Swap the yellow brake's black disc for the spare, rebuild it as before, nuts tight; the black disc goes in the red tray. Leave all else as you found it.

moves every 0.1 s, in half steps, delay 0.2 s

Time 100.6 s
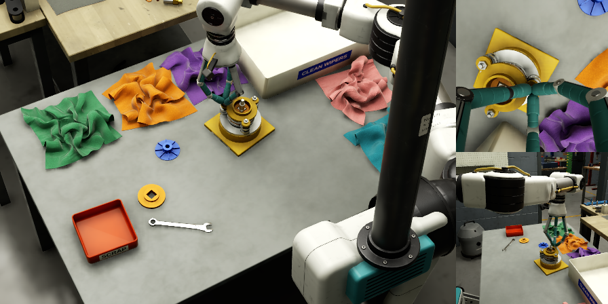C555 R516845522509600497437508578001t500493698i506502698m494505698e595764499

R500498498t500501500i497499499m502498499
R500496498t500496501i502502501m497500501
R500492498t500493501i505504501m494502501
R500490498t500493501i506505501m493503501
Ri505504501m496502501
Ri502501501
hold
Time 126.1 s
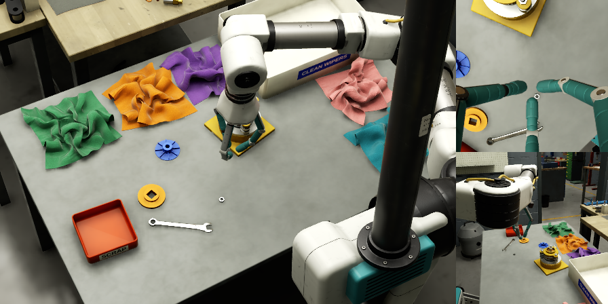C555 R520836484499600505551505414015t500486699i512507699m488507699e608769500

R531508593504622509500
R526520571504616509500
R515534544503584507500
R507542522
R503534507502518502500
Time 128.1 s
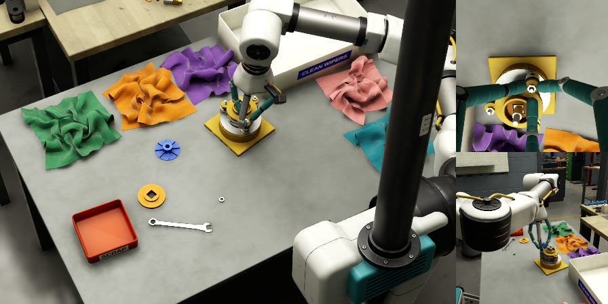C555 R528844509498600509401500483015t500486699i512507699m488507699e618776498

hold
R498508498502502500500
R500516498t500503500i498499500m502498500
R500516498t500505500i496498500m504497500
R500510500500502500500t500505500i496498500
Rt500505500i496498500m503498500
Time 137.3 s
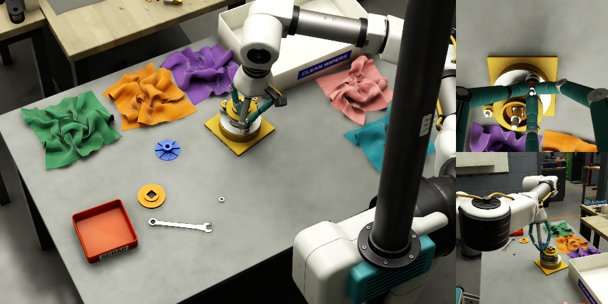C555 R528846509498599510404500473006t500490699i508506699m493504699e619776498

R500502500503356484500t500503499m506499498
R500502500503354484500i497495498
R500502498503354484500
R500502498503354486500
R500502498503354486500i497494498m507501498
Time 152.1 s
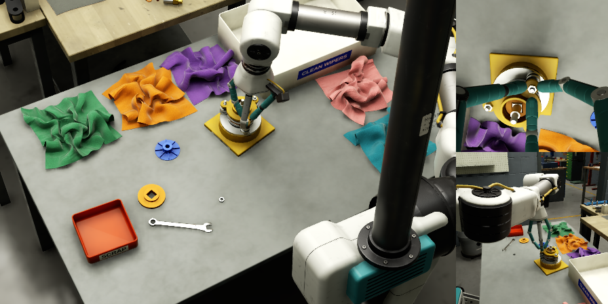C555 R528844509498600509403500477015t500486700i512507699m488507699e618771499

hold
hold
hold
R499506496
R499514496t500503500i498499500m502499500
R500516498t500505500i496497500m504498500
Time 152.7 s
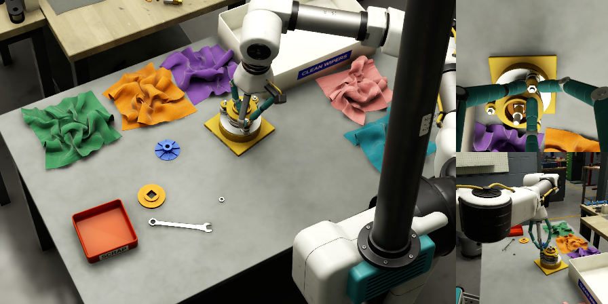C555 R528844509498600509402500482015t500486700i512507699m488507699e618771499

Rt500505500i496497500m504498500
R500502498t500501500i496498500m501500500
R498500498502492500500t500501500i499500500m501499500
R498500498503456497500t500505498i494497497m507496497
R500500498502414492500t500508497i491495496m511494496
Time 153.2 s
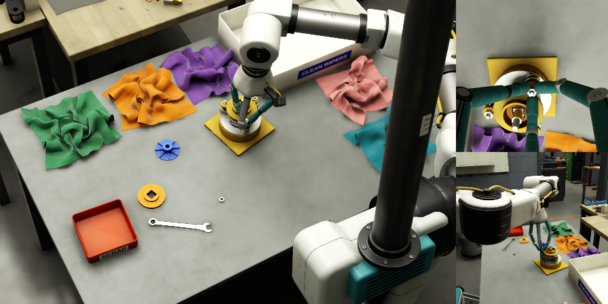C555 R528846509498600509402500482008t500490700i509505700m490506700e619772499

R500500498503382488500t500508497m510495496
R500500498503368486500i492493497
R498500498503364486500t500505499i496493498m507498498
R498498498503364486500t500506498i496491497m508498497e500482502
R498500498503362486500t500507498i495491497m510497497
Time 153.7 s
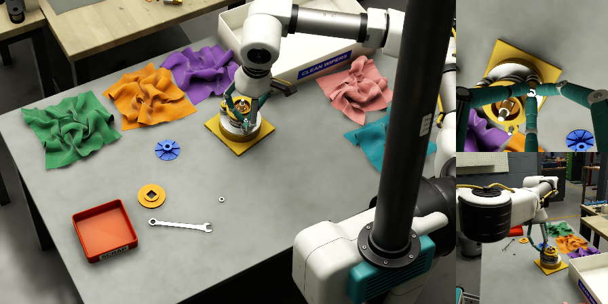C555 R528846509498600509428505431007t500490699i507507699m491505699e619771499

R498500498503362486500t500508497i494490496
R500500498503362486500t500508497i495488497m507498498
R500498500503362486500t500509497m507498498
R500500500503362486500i493490496
R500500500503362488500i491493496m508495497e502486502
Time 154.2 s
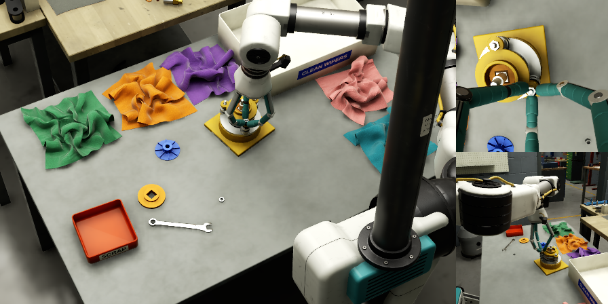C555 R528846509498600509517510402008t500489700i509506699m492504699e618767499

R500500500503360488500i492490496
R500498498503360488500i490494496
R500498498503362486500
R500498498503362486500m511498497
R498500498503362486500
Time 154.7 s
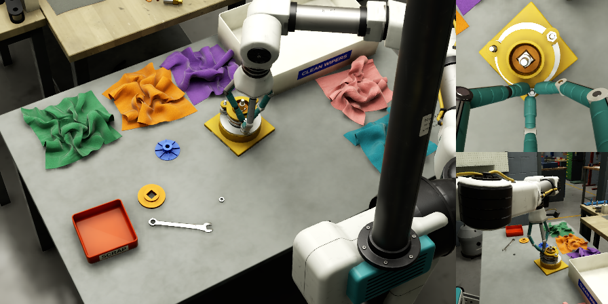C555 R528846509498600509592506461007t500490699i508505699m490503699e618764500

R500500498503362486500
R500498498503362486500i492493497m512500497e500488500
R500498498503362486500t500506498m514503496
R500498498503362488500i494489497
R502498500503362488500
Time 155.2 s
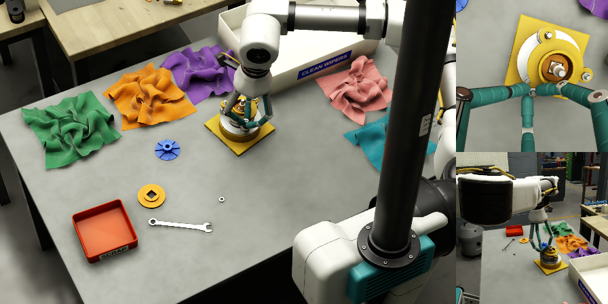C555 R528846509498600509583496555008t500491699i507508699m489499699e618762500

R500498502503360488500i496486496m513507497
R498498500503360486500t500506498i498486497m506500499e498490502
R496498499503360486500
R497498497503362486500
R497498497503362488500
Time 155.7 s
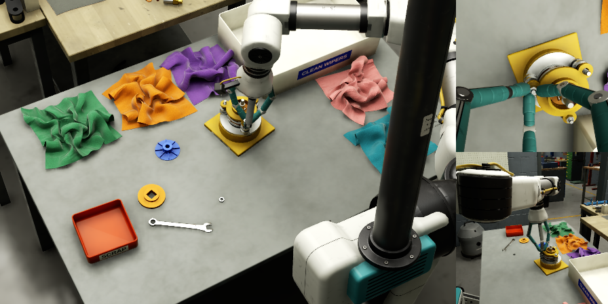C555 R529846509498600509499491600005t500491699i507509699m493500698e618760500

R497500495503368488500
R497498495502404490500
hold
R497498493498478498500
R497498493498490500500
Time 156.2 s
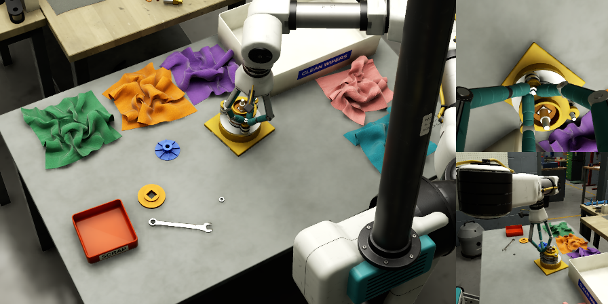C555 R529846509498599510420492559006t500491699i507508699m493499698e618759500

R497498493500494500500m505500498
R497498493500494500500
R497498493500494500500
R497496493500494500500
R497496493500490498500
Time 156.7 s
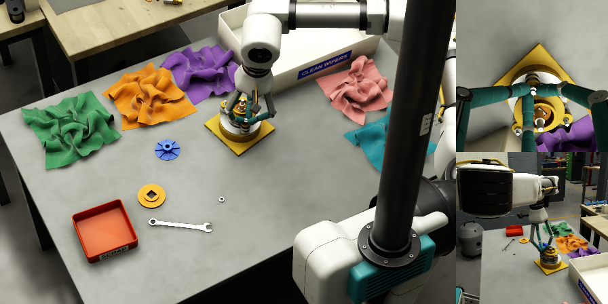C555 R528846509498599510413493549006t500491699i507508699m492498698e618758500

R497496493500488498500
R497496493500484498500
R497496493498484498500
R497496493498482498500
R497496493500484498500i497488497m505499498e500496500
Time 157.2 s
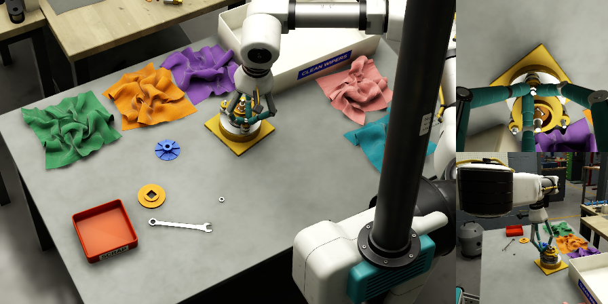C555 R528846509498599510410494542006t500491699i507508699m492498698e617758500

R499496494500488500500
hold
hold
hold
hold
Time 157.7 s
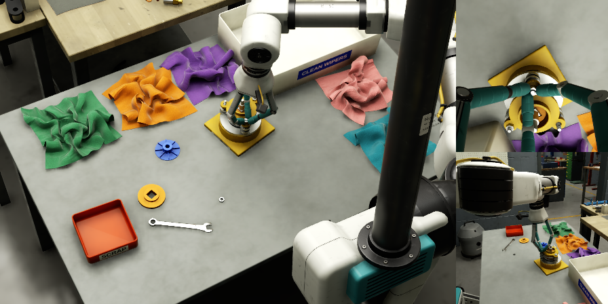C555 R528846509498599510406495533006t500491699i507508699m492498698e617757500

Rt500503499i498494499m503500499
Rt500500499i500500501m501500500
R497494493t500499500i501500500m499500500
R497490495t500498500i502500500m499501500
R497486495t500498500i503500499m498502499
R498486498t500498500m499502500
R500488498i502500500m498503501
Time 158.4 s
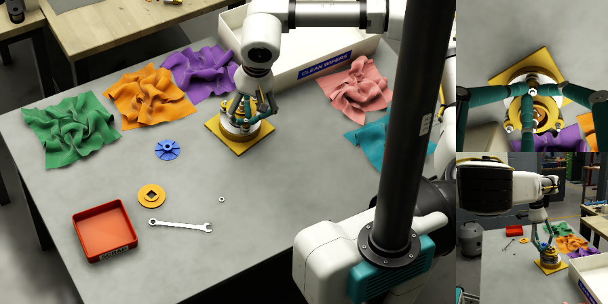C555 R528845509498600509406495533010t500489699i508509700m490499698e617757500

Rt500499500i502498500m499504501
Ri502498500m499505501
hold
R498498498i501499500
Rm500501500
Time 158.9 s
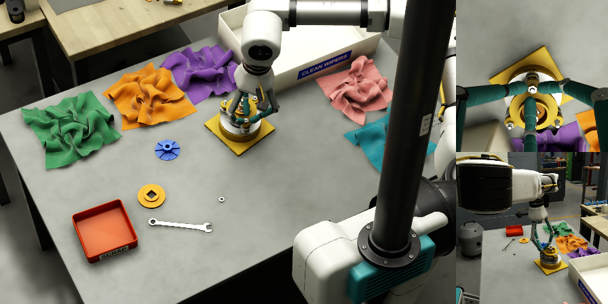C555 R528844509498600509406495533014t500487699i511508699m488505699e618757500

R498498498500520502500m500501500
R498498498499556504500
R498498498498590508500
R498498498498608510500
R500502498498596510500
R500510498499562506500
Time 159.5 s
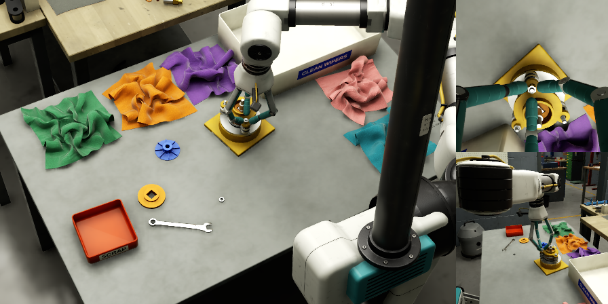C555 R528844509498600509417493555014t500487699i512507699m488506699e617757500

R500514498
R498512498
hold
hold
hold
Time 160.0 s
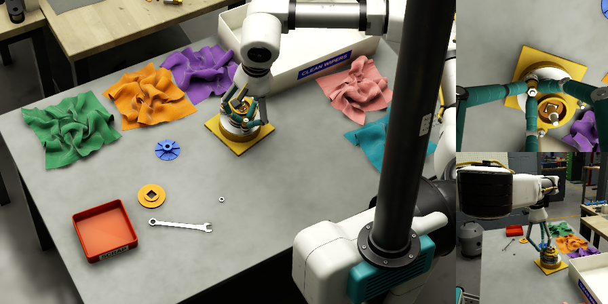C555 R528846509498600509448491585014t500487699i512507699m488506699e618759500

Rt500504500i496498500m504498500
hold
Rt500504500i496498500m504498500
Rt500504500i495497500m500501500
Rt500501500i497498499m503499499
Rt500505498i492495496m509495497
Rt500506497i491494495m510494496
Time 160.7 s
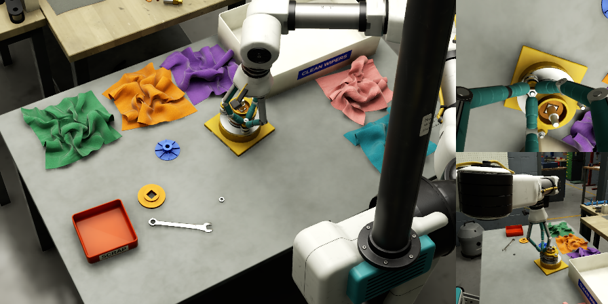C555 R528846509498600509448491585008t500491699i509505700m490506699e617759500

R500498498t500505498i492495496m508495497
R500496498m507496497
R500496498502498500500e500494500
R498496498502496500500i491495496
R498496498500496498500
R498496498500496498500
R498496498500496500500i491495496m507496497
R500496498500494500500t500506498m508496497
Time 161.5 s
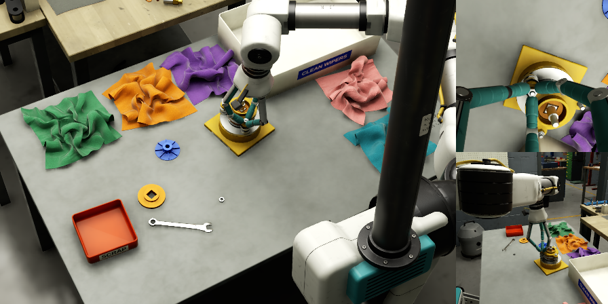C555 R528846509498600510446491584008t500490699i509505700m491505699e617758500

R500496498
R500496498500492498500
R498496498500490498500
R498496498500486498500
R500494498500484498500
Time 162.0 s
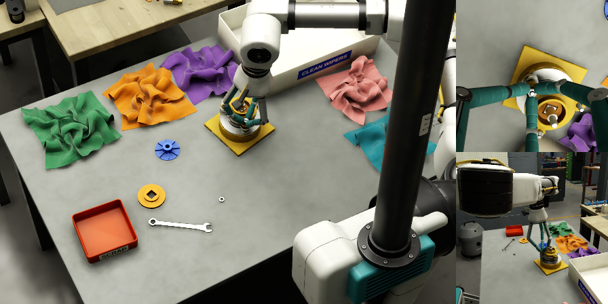C555 R528846509498600509443491582007t500491699i508505699m491505699e617758500

R500494498502482498500
R500494498502482498500
R500496498500484498500
R498496498500490500500
hold
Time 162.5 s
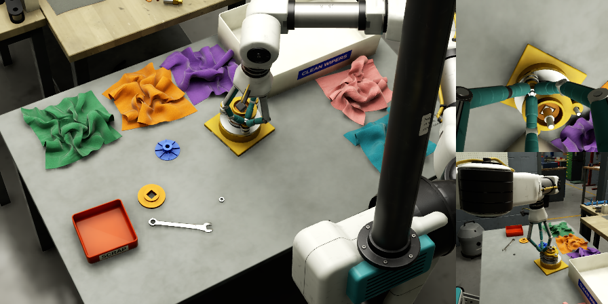C555 R528846509498600510434492575007t500491699i508505699m491505699e617758500

Ri493494497m508496497
hold
hold
R500496498500488498500
R500496498500476498500
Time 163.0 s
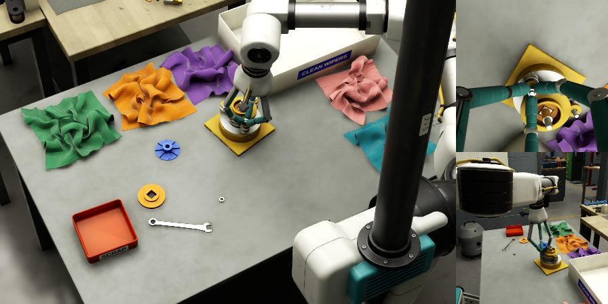C555 R528846509498600509431492572007t500491699i509504699m491505699e617758500

R498496498501468496500
R498496498501466496500
R498496498501464496500
R498496498501466496500
R500496498500476498500
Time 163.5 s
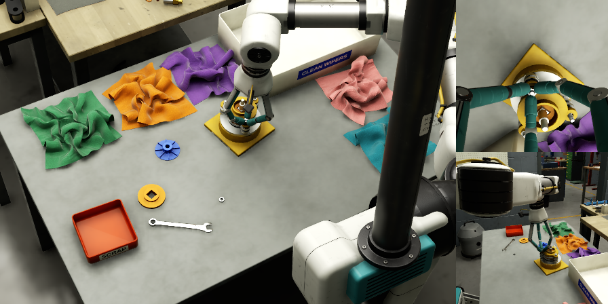C555 R528846509498600509421493561007t500491699i509505699m491503699e617758500

Rm508499498
R500496498500494500500
hold
hold
R498498498
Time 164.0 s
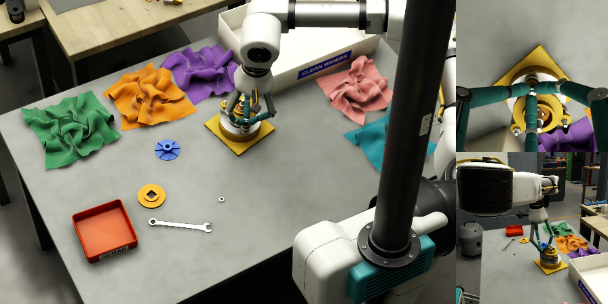C555 R528846509498600509412494548006t500491699i509505699m491504699e617758500

hold
R498496498
R498494498
R498490498
R498486498
R500484498
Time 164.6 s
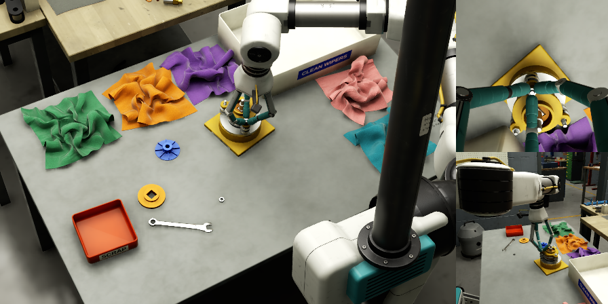C555 R528845509498600509412494547006t500491699i508504699m492505699e617758500

R500486498i494498498m504497498
Rt500503499m505496498
Rt500498502i501502502m499500502
Rt500501502i499500502m501499502
Rt500502501i498500501m503498501
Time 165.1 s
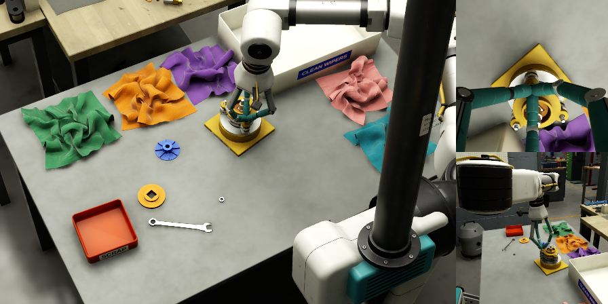C555 R528843509498600509412494547000t500494698i505502698m495503698e618757500

Rt500501500i499500500m501499500
Rt500502499i498499499m503498498
R500500498t500499499i500501499m500500498
Rt500495499i504503499m495502499
R500502498t500493500i506504500m493503500
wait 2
Rm499501500
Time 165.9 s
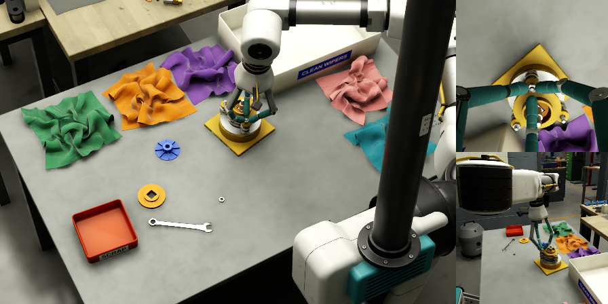C555 R528843509498600509412494547012t500487699i511506699m489506699e618757500

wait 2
R498498498499544504500
R498498498498590508500
R498498498497624512500
R500498498497636512500
R500498498497640514500
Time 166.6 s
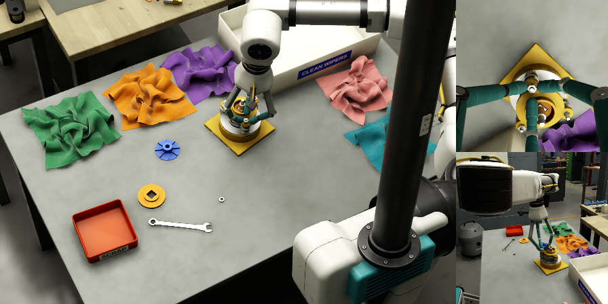C555 R528844509498600509423493564015t500486699i512507699m488507700e618757500

R498498498499642514500e504508499
R498498498499642514500
R498496498497642512500
R499498496497640512500
R500498498497640514500
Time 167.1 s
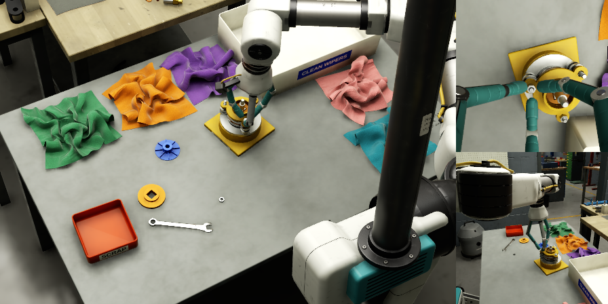C555 R528844509498600509512491599015t500486699i512507699m488507700e618759500

R500498498499642514500e506508499
R500496498499642514500
R498496498497642514500
R498498498497642514500
R498498498497642512500
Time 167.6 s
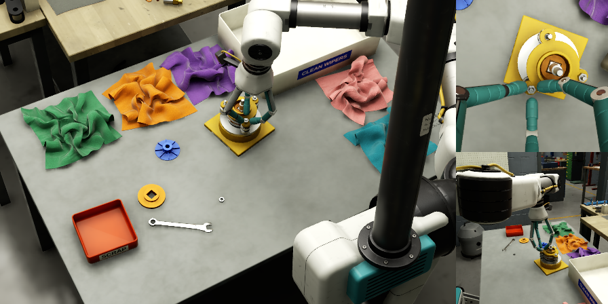C555 R528844509498600509591498542015t500486699i512507699m488507700e618761500

R500498498497640512500
R498498498497640512500e500510500
R500498498497642514500
R500498498497642514500
R498498498497642514500
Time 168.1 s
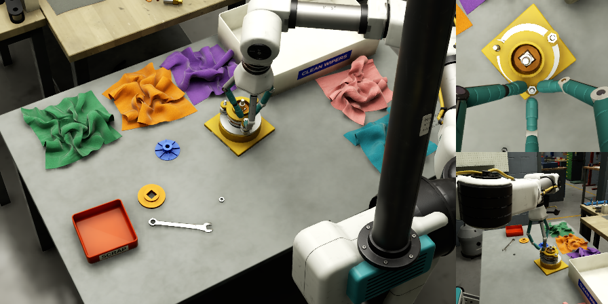C555 R528844509498600509584507446015t500486699i512507699m488507700e618764500

R499498496497642512500
R499498496497642512500
R498496498497642512500e500510498
R500498498497640512500
R500498498497640512500
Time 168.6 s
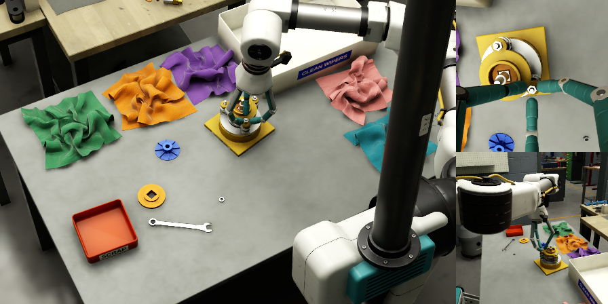C555 R528844509498600509498509400015t500486699i512507699m488507700e619767500

R498498498497634512500
R498498498500598510500
hold
hold
R500496498500506500500
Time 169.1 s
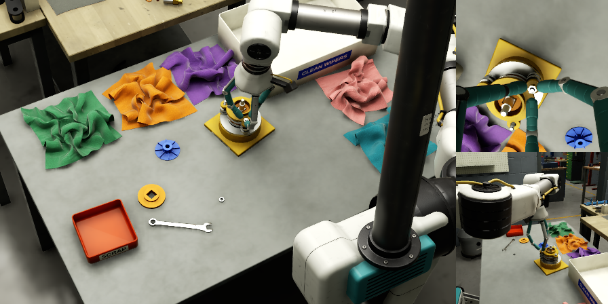C555 R528844509498600509418503443015t500486699i512507699m488507700e619769499

hold
hold
R498506498
R498514498t500503500i498499500m502499500
R498516498t500505500i496498500m504498500
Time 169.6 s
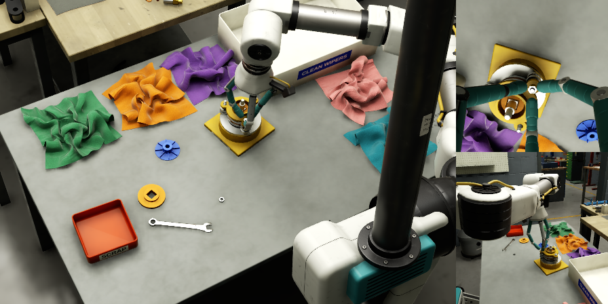C555 R528844509498600509413503451015t500486699i512507699m488507700e619769499

Rt500505500i496498500m504498500
Rt500500501i496497500m504497500
R498500498500492500500t500503499i496498499m503498499
R500500498501458496500t500508497i491495496m508496496
R500500498502416492500m509496496
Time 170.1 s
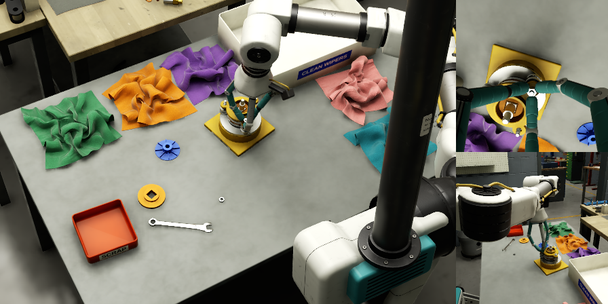C555 R528846509498600509413503451009t500489700i510505700m491505700e619770499

R500500498503386488500i491494496e500484502
R498500498503372488500i493492497
R498500498503368488500
R498500498503366488500i494490497m509497497
R500498498503366486500i495488497m507498498
